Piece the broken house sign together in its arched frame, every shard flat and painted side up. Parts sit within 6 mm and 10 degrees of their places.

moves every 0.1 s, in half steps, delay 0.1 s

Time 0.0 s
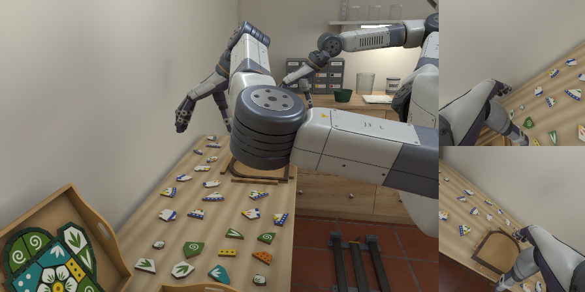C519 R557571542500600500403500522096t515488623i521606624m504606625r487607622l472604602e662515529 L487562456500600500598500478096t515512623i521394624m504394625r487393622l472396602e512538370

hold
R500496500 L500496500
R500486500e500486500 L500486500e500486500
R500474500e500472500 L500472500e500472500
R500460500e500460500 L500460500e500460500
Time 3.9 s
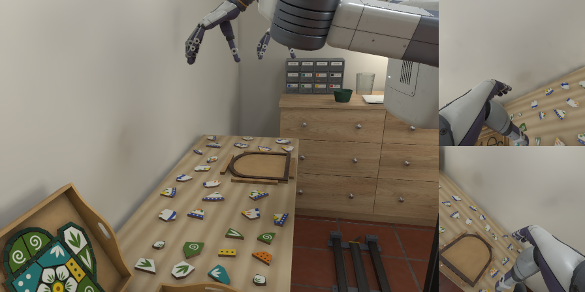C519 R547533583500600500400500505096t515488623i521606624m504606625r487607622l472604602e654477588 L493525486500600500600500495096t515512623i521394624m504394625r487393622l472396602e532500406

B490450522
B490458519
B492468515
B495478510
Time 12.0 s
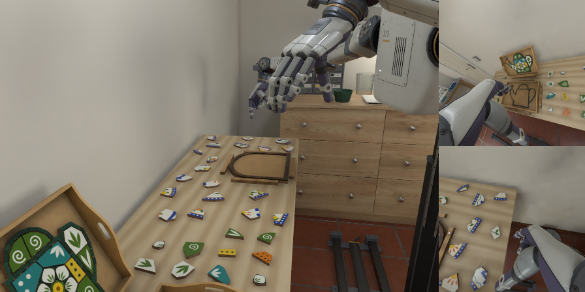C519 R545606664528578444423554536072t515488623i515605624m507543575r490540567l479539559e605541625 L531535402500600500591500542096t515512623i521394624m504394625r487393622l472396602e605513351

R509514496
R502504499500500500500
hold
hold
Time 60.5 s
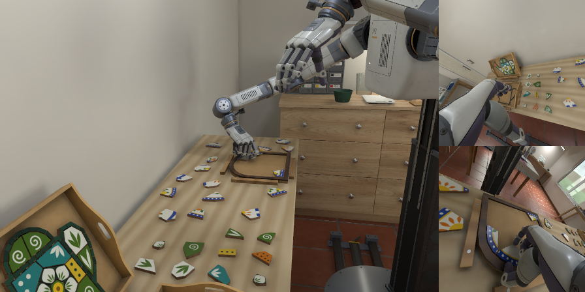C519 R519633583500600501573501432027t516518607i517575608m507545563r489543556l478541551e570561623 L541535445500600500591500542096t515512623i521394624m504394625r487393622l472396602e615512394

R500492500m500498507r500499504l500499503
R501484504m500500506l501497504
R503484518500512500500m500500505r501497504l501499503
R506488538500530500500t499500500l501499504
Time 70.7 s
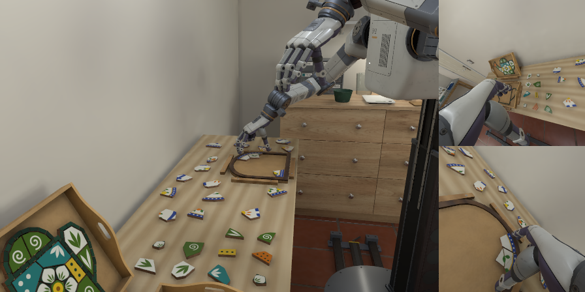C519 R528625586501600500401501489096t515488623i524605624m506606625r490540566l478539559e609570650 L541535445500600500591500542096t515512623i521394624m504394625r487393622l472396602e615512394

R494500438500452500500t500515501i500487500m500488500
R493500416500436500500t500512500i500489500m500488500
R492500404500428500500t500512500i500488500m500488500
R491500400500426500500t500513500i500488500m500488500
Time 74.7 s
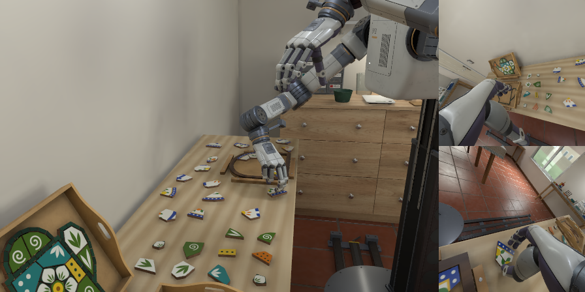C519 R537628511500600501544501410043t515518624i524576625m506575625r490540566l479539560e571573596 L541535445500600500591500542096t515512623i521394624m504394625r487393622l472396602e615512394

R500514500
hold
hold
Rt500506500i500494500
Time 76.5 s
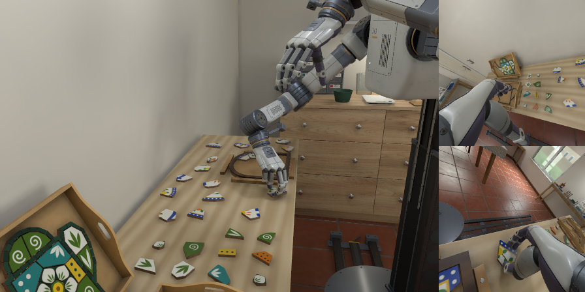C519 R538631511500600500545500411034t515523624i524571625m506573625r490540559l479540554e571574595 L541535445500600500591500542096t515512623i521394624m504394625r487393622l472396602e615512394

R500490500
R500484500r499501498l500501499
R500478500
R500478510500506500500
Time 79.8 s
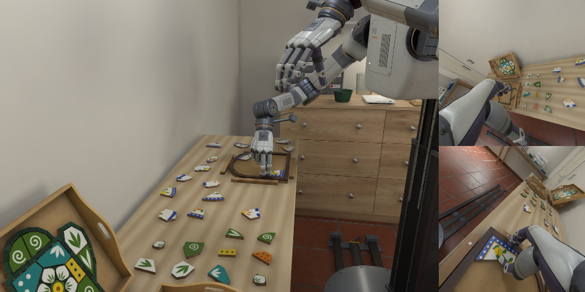C519 R535629542500600501481501402034t515523624i524571625m506573625r490542557l478541552e589576629 L541535445500600500591500542096t515512623i521394624m504394625r487393622l472396602e615512394

Rt500496500r500498507
Rl500500502
R500496500r500500502l500500502
R500488500r500500502
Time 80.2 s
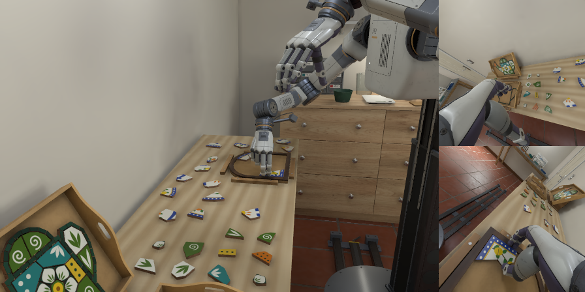C519 R536629542500600501481501402040t515519624i524574625m506574625r490540565l479540557e589576629 L541535445500600500591500542096t515512623i521394624m504394625r487393622l472396602e615512394

R501482512500506500500t500497500i500502500m500502500r500500501l500499503
R501484529500516500500l500500501
R505492558500530500500t500498500i500502500m500502500l500500501
R509496590500548500500
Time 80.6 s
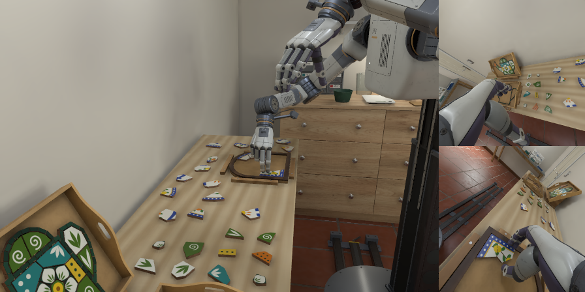C519 R536626546500600501473501404044t515517624i524576625m506576625r490540566l478539559e590575632 L541535445500600500591500542096t515512623i521394624m504394625r487393622l472396602e615512394

R514498614500560500500
R513498619500564500500
R513500619500562500500
R512500618500562500500
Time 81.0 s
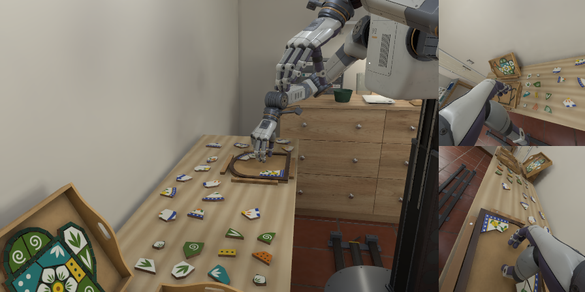C519 R538625572500600500432500427045t515517624i524577625m506577625r490540566l478539559e609570650 L541535445500600500591500542096t515512623i521394624m504394625r487393622l472396602e615512394

R511500616500564500500
R512500618500564500500
R512504618500564500500
R513508619502564499500
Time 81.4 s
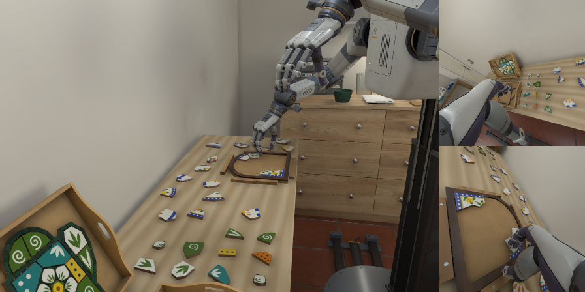C519 R541625593500600500409500459045t515517624i524577625m506577625r490540566l478539559e621564658 L541535445500600500591500542096t515512623i521394624m504394625r487393622l472396602e615512394

R512510601502556499500
R507512574500540500500
R505512544500524500500
R501508519
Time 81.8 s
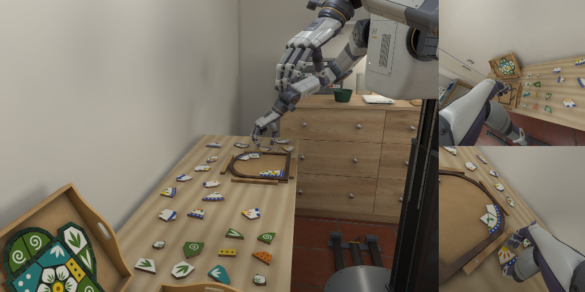C519 R543627612500600500400500492045t515517624i524577625m506577625r490540566l478539559e632559662 L541535445500600500591500542096t515512623i521394624m504394625r487393622l472396602e615512394

hold
hold
hold
R500510500
R500520500
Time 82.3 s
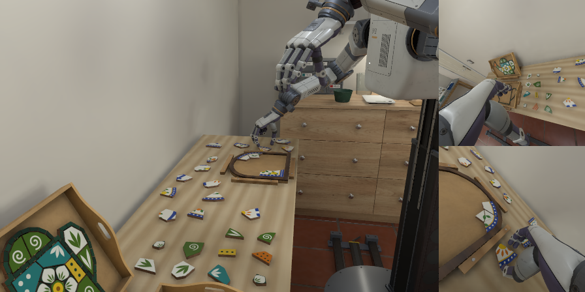C519 R543628613501600500400501495045t515517624i524577625m506577625r490540566l478539559e633559662 L541535445500600500591500542096t515512623i521394624m504394625r487393622l472396602e615512394

R500522500
R500514500
hold
hold
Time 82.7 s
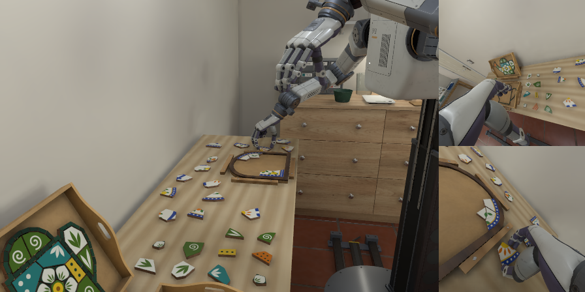C519 R543631613500600500400500495045t515517624i524577625m506577625r490540566l478539559e633561661 L541535445500600500591500542096t515512623i521394624m504394625r487393622l472396602e615512394

Rt500506500i500495500m500494500
R500502500t500512500i500488500m500488500
Rt500512500m500488500
Rt500503500i500499500m500498500
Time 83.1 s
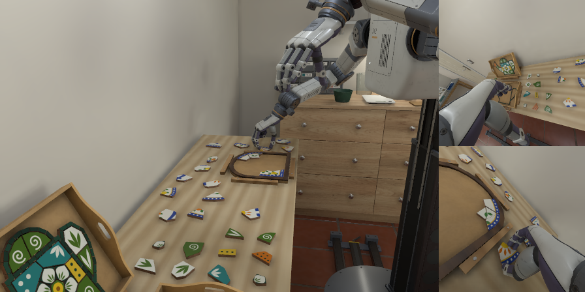C519 R543631613500600500400500495036t515520625i524570625m506572626r490540566l478539559e633561661 L541535445500600500591500542096t515512623i521394624m504394625r487393622l472396602e615512394

Rt501509498i499500499m500497498r500500498l501500499
Rt501511498r500500497l501500497
Rt501511497i499498499m500496498
Rt501512497m500494498r500500497
Rt501513497i500496499r500500497l500500498
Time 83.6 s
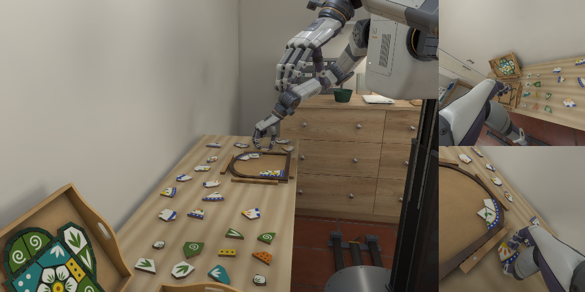C519 R543631613500600500400500495035t515521625i523570625m507573625r490540563l479539557e633561661 L541535445500600500591500542096t515512623i521394624m504394625r487393622l472396602e615512394

hold
Rt502515497i500495499m499493498r500500497l500501498
Rt502517496m499492497r500500497l501501498
R500502500
R500500500r500501498l500501498
R500496500
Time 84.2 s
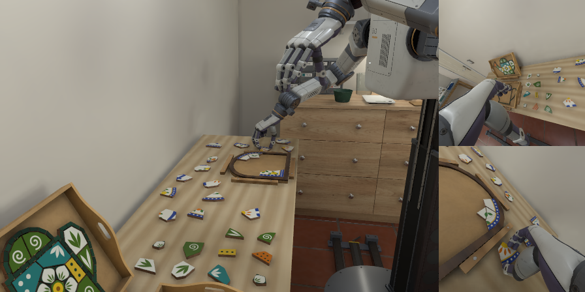C519 R543631613500600500400500495035t515521624i523570625m506573625r490540559l479540553e633561661 L541535445500600500591500542096t515512623i521394624m504394625r487393622l472396602e615512394

R500488500
R500482500r499501498l500501498
R500478500
R495478494500492500500
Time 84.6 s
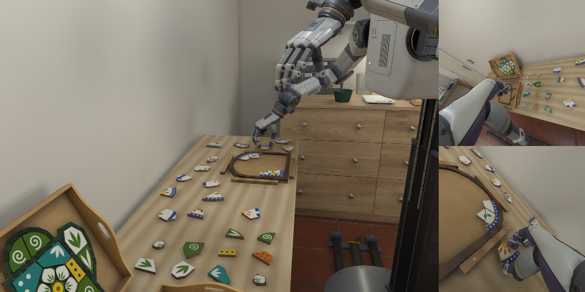C519 R543629613501600500400501495035t515521624i523571625m506573625r490541557l478542551e633560662 L541535445500600500591500542096t515512623i521394624m504394625r487393622l472396602e615512394

R488480484500480500500r500502499
R475484466500456500500
R462490448500432500500
R452494438500416500500
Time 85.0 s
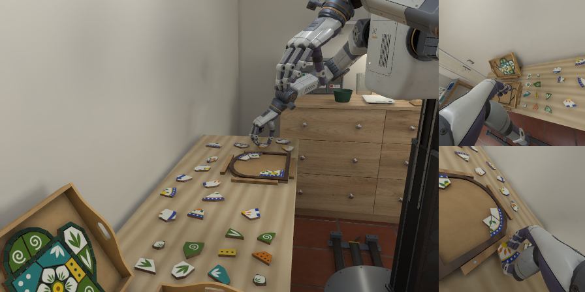C519 R540625609501600500404501473035t515521624i523571625m506573625r490543556l478542551e629557663 L541535445500600500591500542096t515512623i521394624m504394625r487393622l472396602e615512394

R450498435500412500500
R450498435500410500500
R449498431499408498500
R451498429497406500500
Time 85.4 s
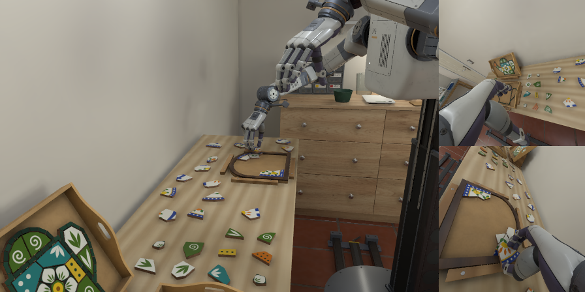C519 R530625595501600502438502422035t515521624i523571625m506573625r490543556l478542551e611557660 L541535445500600500591500542096t515512623i521394624m504394625r487393622l472396602e615512394

R450500428498406501500
R450500428498406501500
R451502429498406501500
R458504439500418500500
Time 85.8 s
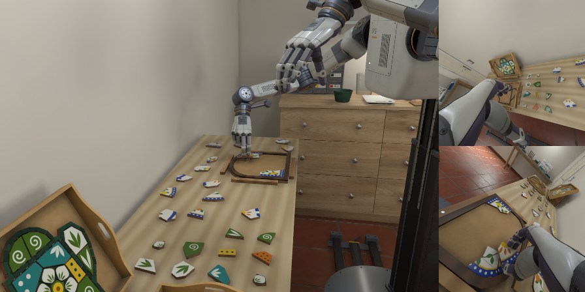C519 R519625581501600501500501400035t515522624i523571625m506573625r490543556l478542551e590564644 L541535445500600500591500542096t515512623i521394624m504394625r487393622l472396602e615512394

R467506455501440502500
R481504474501462502500
R493502490
R499500498500496500500
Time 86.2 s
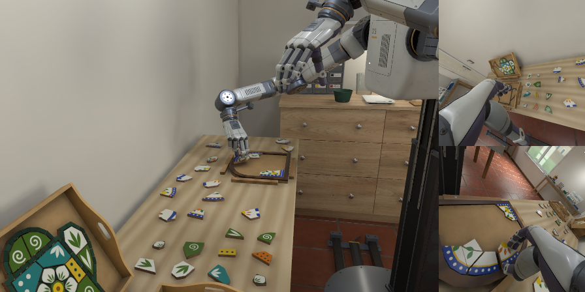C519 R513626572500600501538501407035t515522624i523571625m506573625r490543556l478542551e573564626 L541535445500600500591500542096t515512623i521394624m504394625r487393622l472396602e615512394

hold
hold
R501502502
R502506503500502500500
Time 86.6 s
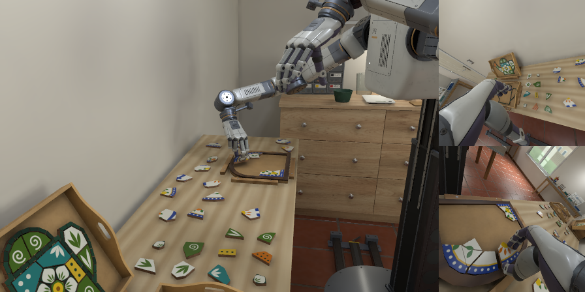C519 R513626572500600501538501408035t515522624i523571625m506573625r490543556l478542551e573563625 L541535445500600500591500542096t515512623i521394624m504394625r487393622l472396602e615512394

R502508503
R501510502
R500510500
R498508501500498500500
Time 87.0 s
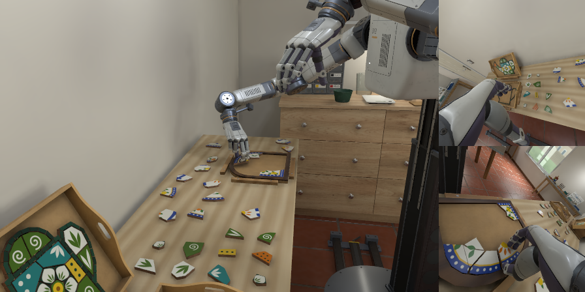C519 R514627573500600501537500407035t515522624i523571625m506573625r490543556l478542551e573564625 L541535445500600500591500542096t515512623i521394624m504394625r487393622l472396602e615512394

R497504502
R497500502500496500500
hold
R498500501
